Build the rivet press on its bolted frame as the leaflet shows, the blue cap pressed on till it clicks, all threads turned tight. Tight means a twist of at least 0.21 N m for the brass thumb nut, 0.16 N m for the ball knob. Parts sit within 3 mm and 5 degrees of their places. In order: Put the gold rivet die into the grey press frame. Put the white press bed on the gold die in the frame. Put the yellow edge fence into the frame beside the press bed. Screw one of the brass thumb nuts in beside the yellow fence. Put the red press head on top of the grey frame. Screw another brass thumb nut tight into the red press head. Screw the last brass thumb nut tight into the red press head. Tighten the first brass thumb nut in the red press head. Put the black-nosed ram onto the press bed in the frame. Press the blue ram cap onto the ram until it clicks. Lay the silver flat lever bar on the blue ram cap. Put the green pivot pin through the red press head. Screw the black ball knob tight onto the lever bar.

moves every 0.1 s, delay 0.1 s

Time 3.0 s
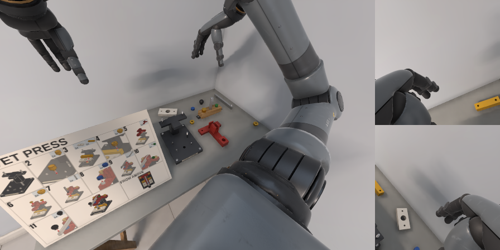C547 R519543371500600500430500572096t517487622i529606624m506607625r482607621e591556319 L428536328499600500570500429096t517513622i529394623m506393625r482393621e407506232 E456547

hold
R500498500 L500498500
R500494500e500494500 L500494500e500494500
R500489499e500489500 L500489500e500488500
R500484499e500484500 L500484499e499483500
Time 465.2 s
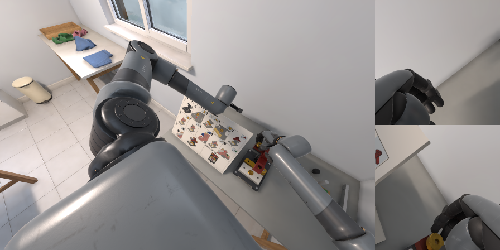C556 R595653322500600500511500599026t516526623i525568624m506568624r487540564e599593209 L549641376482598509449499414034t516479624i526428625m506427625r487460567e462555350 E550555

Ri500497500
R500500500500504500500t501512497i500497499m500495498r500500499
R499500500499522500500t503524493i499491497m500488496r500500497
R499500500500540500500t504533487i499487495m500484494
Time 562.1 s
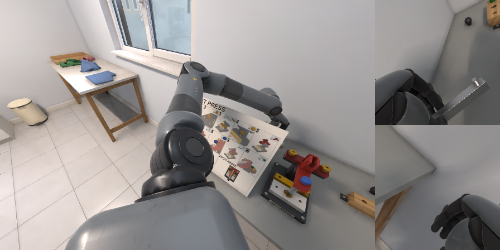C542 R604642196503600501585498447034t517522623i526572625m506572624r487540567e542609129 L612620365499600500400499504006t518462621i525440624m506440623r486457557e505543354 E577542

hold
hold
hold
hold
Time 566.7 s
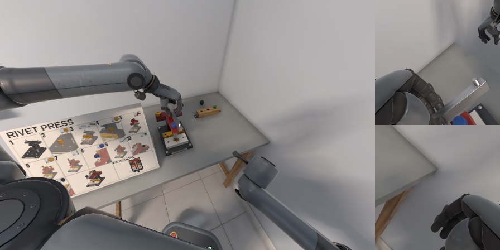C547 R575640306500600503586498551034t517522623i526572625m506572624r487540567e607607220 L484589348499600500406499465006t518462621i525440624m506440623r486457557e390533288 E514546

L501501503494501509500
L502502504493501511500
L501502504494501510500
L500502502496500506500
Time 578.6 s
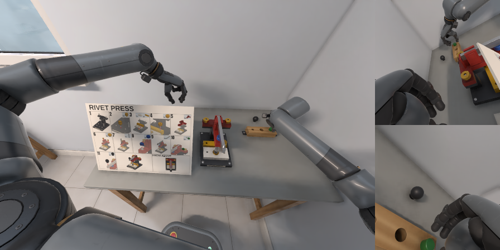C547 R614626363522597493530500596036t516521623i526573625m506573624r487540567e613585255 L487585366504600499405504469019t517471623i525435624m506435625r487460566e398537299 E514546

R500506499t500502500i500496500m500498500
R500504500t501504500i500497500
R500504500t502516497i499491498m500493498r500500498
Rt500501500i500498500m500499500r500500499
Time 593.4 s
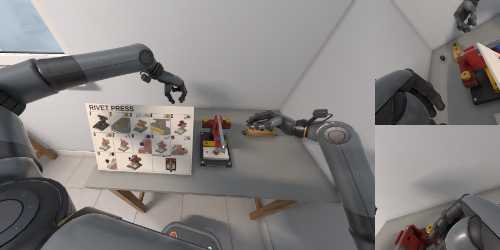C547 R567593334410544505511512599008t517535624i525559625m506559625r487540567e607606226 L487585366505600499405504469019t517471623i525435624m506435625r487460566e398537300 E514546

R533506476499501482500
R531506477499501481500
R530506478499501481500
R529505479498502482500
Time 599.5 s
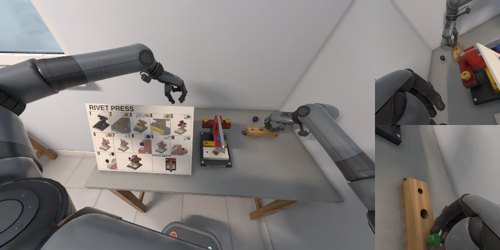C547 R615629363518597517433500574011t517536621i525565623m506561622r487540563e615586251 L487585366504600499405504469019t517471623i525435624m506435625r487460566e398537300 E514546

Rt504528487i499482494m500490496
Rt504529486i498481494m500489496r500500497
Rt504530486
Rm500488495r500501497
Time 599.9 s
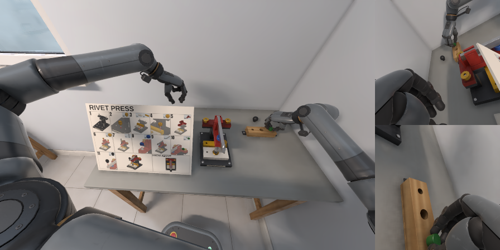C547 R615629363518597517433500574010t517536621i525564624m506560622r487540560e615586251 L487585366504600499405504469019t517471623i525435624m506435625r487460566e398537300 E514546

hold
hold
R500498500t505530485r500501499
R500495500
R499492501
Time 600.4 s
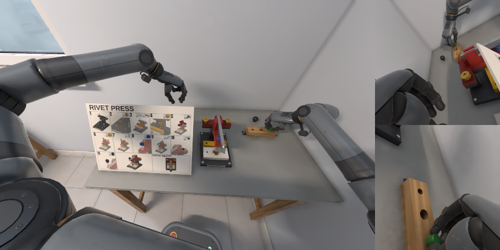C547 R615629362518597517433500574009t517536622i525564624m506560622r487541557e615586251 L487585366504600499405504469019t517471623i525435624m506435625r487460566e398537300 E514546

R499489501500500500500
R499488500
R500488499 L500500500
R498483499500500503500
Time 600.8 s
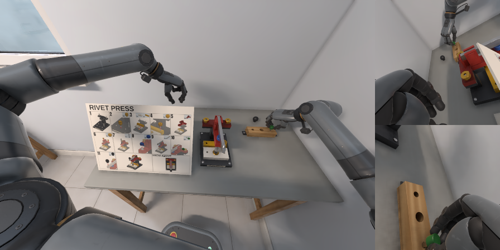C547 R615625363518597517433500574009t517537622i525565624m506560622r487542557e615585252 L487585366505600499405504469019t517471623i525435624m506435625r487460566e398537300 E514546

R494479498500500506500 L501500500
R485479494501499510500
R477482491501499515500
R474487490501499518500t505529486i498480493r500501500
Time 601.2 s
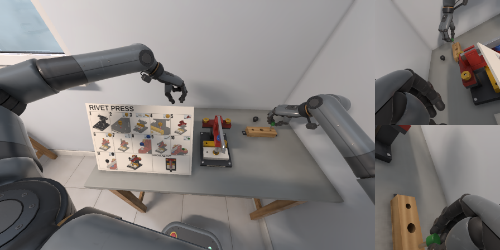C547 R611617361510598517433494574009t517537622i525565624m506560622r487542557e616583250 L487585366504600499405504469019t517471623i525435624m506435625r487460566e398537299 E514546

R475490492501499518500
R477492493502499518500
R478493493502499519500
R478493493501499519500 L499500500
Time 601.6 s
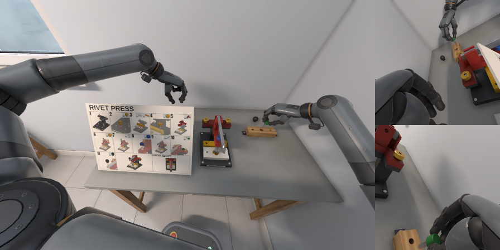C547 R600612358483597519436475573009t517536622i525565625m506560622r486543557e616587247 L487585366504600499405504469019t517471623i525435624m506435625r487460566e398537300 E514546

R480493493501499518500
R480494493502499518500e496512492
R481495493502499518500
R481494493502499518500
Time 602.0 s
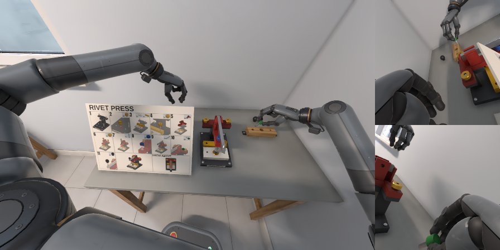C547 R590608355458588521445456571009t517536622i525565625m506560622r486543557e614593244 L487585366504600499405504469019t517471623i525435624m506435625r487460566e398537299 E514546

R481494493502499518500
R480494493502499519500
R480495493502499519500
R480495493503499518500t504528486m500489495
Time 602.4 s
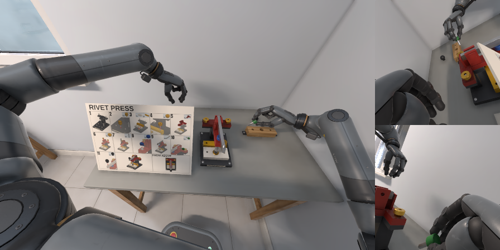C547 R581605352435572523459441569009t517536622i525565625m506560622r486543557e610600240 L487585366504600499405504469019t517471623i525435624m506435625r487460566e398537300 E514546

R480495493503499518500
R478494493502498518500
R477494493502498518500
R475494493503499518500
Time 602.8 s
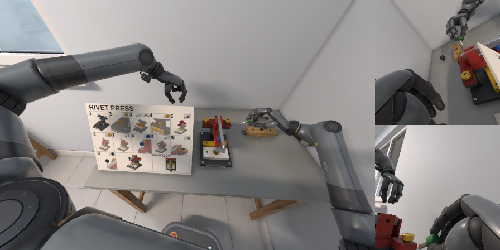C547 R571602349418551525476429566009t517536622i525565625m506560623r486543557e603608238 L487585366504600499405504469019t517471623i525435624m506435625r487460566e398537300 E514546

R474495492503500518500
R472497492502499517500
R471500493502499515500e477515493
R476504495502499511500
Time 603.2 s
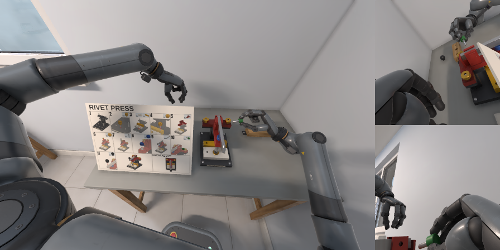C547 R559599346407527525495423563009t517536622i525565625m506560623r486543557e592616235 L487585366504600499405504469019t517471623i525435624m506435625r487460566e398537300 E514546

R483506497501500507500
R491505499501500504500
Rt505527487i498480492m500490495
hold
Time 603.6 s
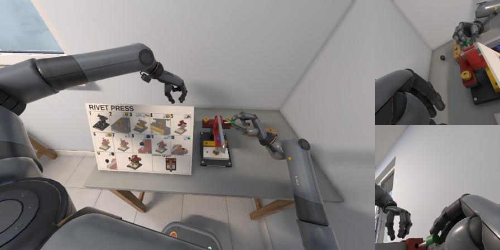C547 R552600344404515526504421561009t517536622i525565625m506560623r486543557e586620233 L487585366504600499405504469019t517471623i525435624m506435625r487460566e398537299 E514546

hold
R499501500500501501500
R497501500500502503500t504528486m500489495
R497501499500503504500
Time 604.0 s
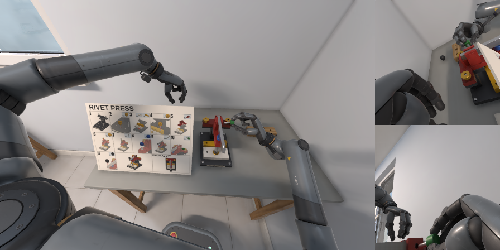C547 R551600344404514526505421561009t517536622i525564624m506560622r486543557e585620233 L487585366504600499405504469019t517471623i525435624m506435625r487460566e398537299 E514546

R497501499500503505500
R497501499500503505500
R497501500500502504500
R497501500500501503500
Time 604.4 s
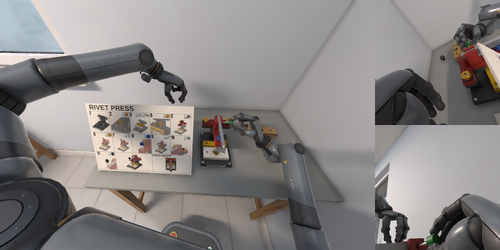C547 R550600344405507530513422561009t517536622i525564624m506560622r486543557e581622231 L487585366504600499405504469019t517471623i525435624m506435625r487460566e398537300 E514546

R496500500
R495500500
R495499500
hold
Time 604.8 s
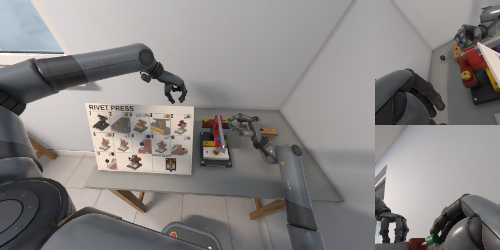C547 R548601344405505531516422561009t517536622i525564624m506560622r486543557e579623230 L487585366504600499405504469019t517471623i525435624m506435625r487460566e398537299 E514546

hold
hold
R496500500
R492500500
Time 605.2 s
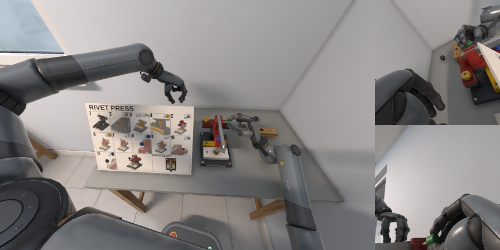C547 R548600344405505531516422561009t517536622i525564624m506560622r486543557e579623230 L487585366504600499405504469019t517471623i525435624m506435625r487460566e398537299 E514546

R490500500
R491500500
R493500500
R495500500
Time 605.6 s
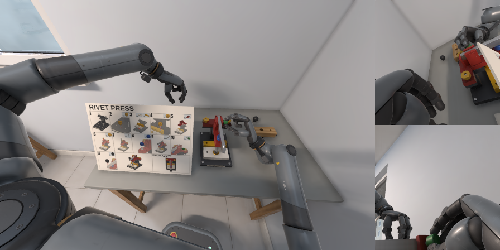C547 R544600344405505531516422560009t517536622i525564624m506560622r486543557e578623230 L487585366504600499405504469019t517471623i525435624m506435625r487460566e398537300 E514546

hold
R499500500
hold
hold
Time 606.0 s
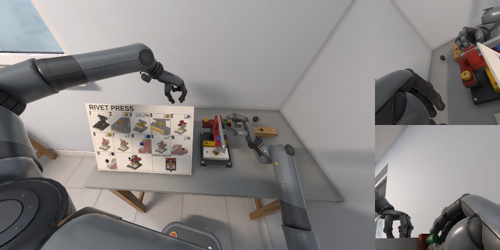C547 R543600344405505531516422560009t517536622i525564624m506560622r486543557e577624230 L487585366504600499405504469019t517471623i525435624m506435625r487460566e398537300 E514546

Rt502515495i499489497m500495498
Rt500499500i500499500m500499500
Ri500501500m500501500
Rt500499500i500502500m500502500
Rt500499500i500502500m500502500
Rt500498500i500502500m500503500
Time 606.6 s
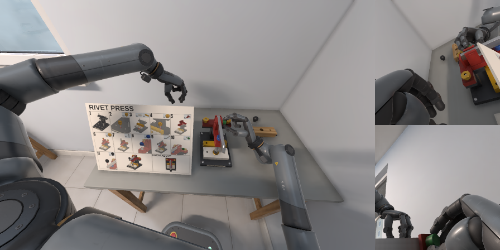C547 R543600344405505531516422561014t517534622i525567625m506561623r486543557e577624230 L487585366504600499405504469019t517471623i525435624m506435625r487460566e398537299 E514546

Rt500492501i500504500m500506501r500499504
Rt500490501m500508501r500499505
Rt500489501i500502500m500505501r500499505
Rt500490501i500499500m500502501r500499505
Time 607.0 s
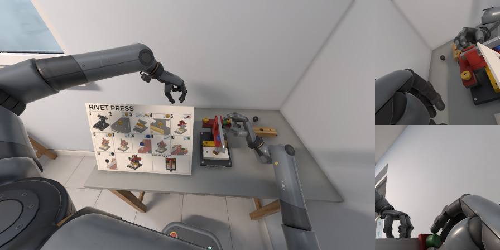C547 R543600344405505531516422560023t517529622i526570625m506567624r487542560e577624230 L487585366504600499405504469019t517471623i525435624m506435625r487460566e398537300 E514546

Rr500499504
Rt500494501r500499504
Rt500497501
hold
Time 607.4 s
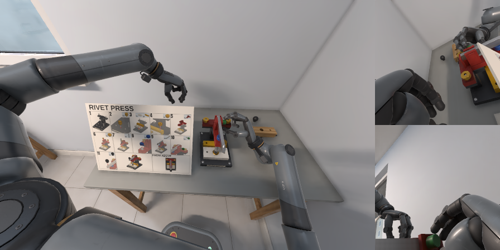C547 R543600344405505531516422561032t517520623i526569625m506569625r487541566e577623230 L487585366504600499405504469019t517471623i525435624m506435625r487460566e398537300 E514546

Rt500500501
R500500500t500493500i501507500m500507500
R503500499t500489500i501510500m500510500
R506499498
R508499497t500498500
R510499496t500502500i500501500
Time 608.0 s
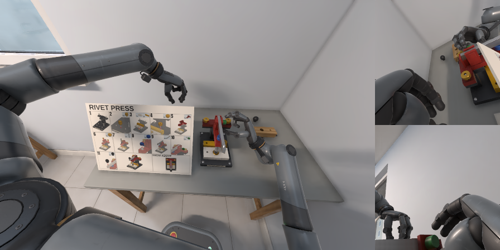C547 R544600344405505531516422561050t517512624i526578625m506578625r487541566e578623230 L487585366505600499405504469019t517471623i525435624m506435625r487460566e398537299 E514546

R514499495500501499500
R519497497499502496500t500502500e514495495
R522492501498503493500e523492496 L501500499
R524493509496505489500
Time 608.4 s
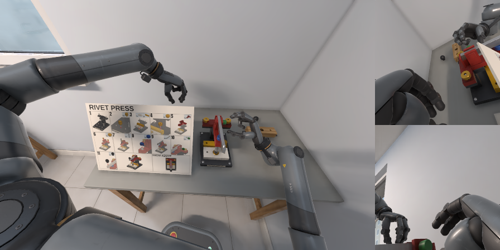C547 R550600342406508532515422561049t517514624i526579625m506579625r487541566e581623228 L487585366505600499405504469019t517471623i525435624m506435625r487460566e398537299 E514546

R526502516495507486500
R525509520494507485500
R522511520493507485500
R520510520493507484500 L499500500
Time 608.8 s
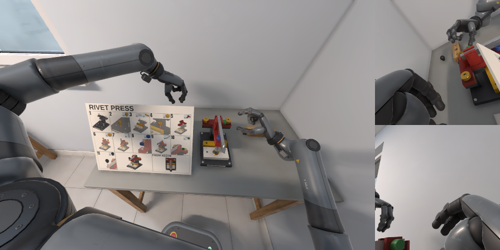C547 R561601349412528539505425565049t517514624i526579625m506579625r487541566e592617230 L488585366504600499405504469019t517471623i525435624m506435625r487460566e398537300 E514546

R520509518493508484500 L499499500
R519508517492508485500
R517508517491508485500
R517509517491508485500
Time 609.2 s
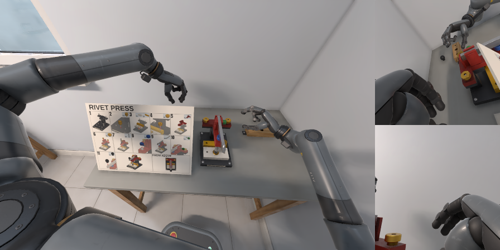C547 R570606357425551543496432574049t517514624i526579625m506579625r487541566e602609233 L487585366504600499405504469019t517471623i525435624m506435625r487460566e398537299 E514546

R517508516491507485500
R517508516490507486500
R517508516490508486500
R517508517490508486500
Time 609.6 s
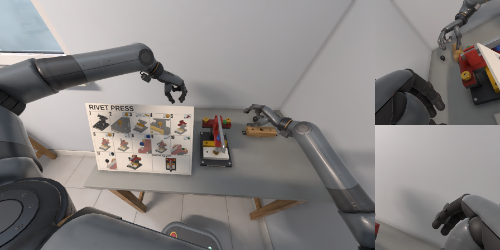C547 R578610364443571541490445583049t517514624i526579625m506579625r487541566e611600237 L487585366504600499405504469019t517471623i525435624m506435625r487460566e398537299 E514546

R517508517490508487500
R517509517489507487500
R517509518489507487500
R518509519489508487500
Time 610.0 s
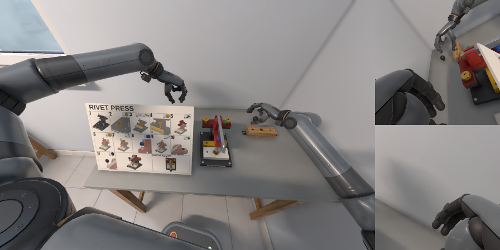C547 R586615371463587533490461592049t517514624i526579625m506579625r487541566e613593245 L487585366504600499405504469019t517471623i525435624m506435625r487460566e398537299 E514546

R519510519488508488500
R520511521487507488500
R521512522487507488500
R521514523488507489500
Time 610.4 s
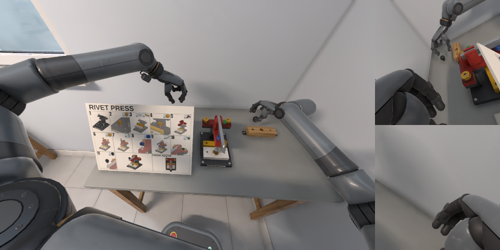C547 R595620379482597519495480598049t517514624i526579625m506579625r487541566e610588258 L487585366504600499405504469019t517471623i525435624m506435625r487460566e398537300 E514546

R521516522489507491500
R517516517491505493500
R511515511494503494500
R506512505497502496500
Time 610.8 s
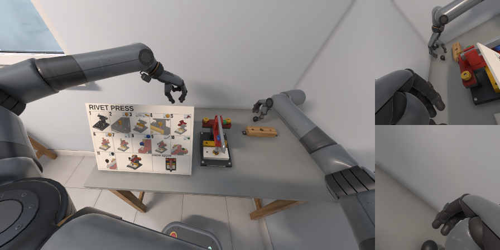C547 R604627388497600503503497600049t517514624i526579625m506579625r487541566e601581273 L487585366504600499405504469019t517471623i525435624m506435625r487460566e398537299 E514546

R502506502
hold
R499500500500500500500
hold
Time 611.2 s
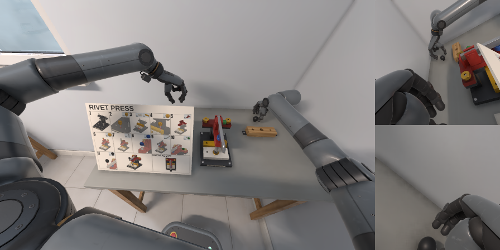C547 R606630389501600500504500600049t517514624i526579625m506579625r487541566e598580276 L487585366504600499405504469019t517471623i525435624m506435625r487460566e398537299 E514546

hold
R499504500
R499508500
R499510500
R500508500
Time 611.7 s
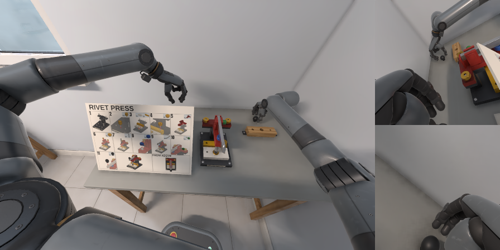C547 R605632390500600500504500600049t517514624i526579625m506579625r487541566e598581276 L487585366504600499405504469019t517471623i525435624m506435625r487460566e398537299 E514546

R500506500
R500504500t500503500i500497500m500497500
R500504500t500504500m500498500
R500503500t501516497i499492499m500492498r500500498
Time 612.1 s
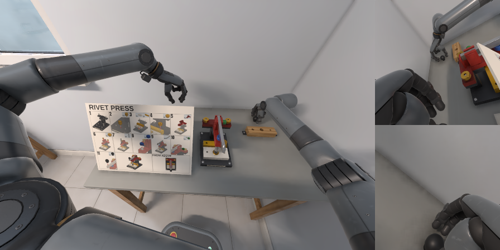C547 R605635390500600500504500600046t517515624i526578625m506578625r487541566e597581277 L487585366504600499405504469019t517471623i525435624m506435625r487460566e398537299 E514546

R500502500t500501500i500499500m500499500r500500501
Rt500512498i499493499m500493499r500500499
Rt499498501i500499500m500500501r500500501
Rt499502500i500495500m500496500
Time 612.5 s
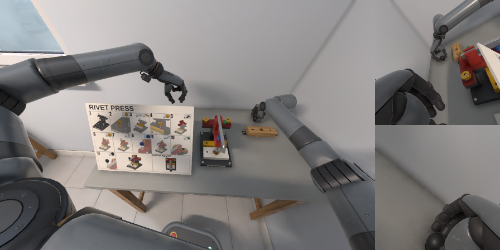C547 R605636390500600500504500600031t517524623i526572624m506572624r487541566e597582277 L487585366504600499405504469019t517471623i525435624m506435625r487460566e398537299 E514546

Rt500501501i500497501m500496501
Rt500503500i500496500
Rt500504500i500495500m500496500
Rt501507499i500495499m500497499
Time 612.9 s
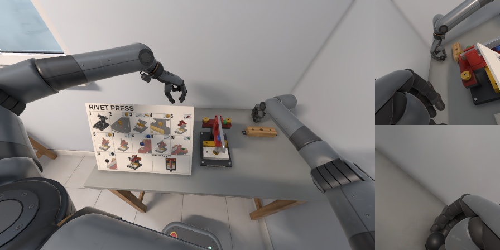C547 R605636390500600500504500600026t517526624i525568625m506568625r487541566e597582277 L487585366504600499405504469019t517471623i525435624m506435625r487460566e398537299 E514546

Rt502521493i499489497m500491496r500500498
Rt504533487i499483495m500486494r500500497
Rt503529489i499485495m500487495
Rt503527490i499484495r500500497
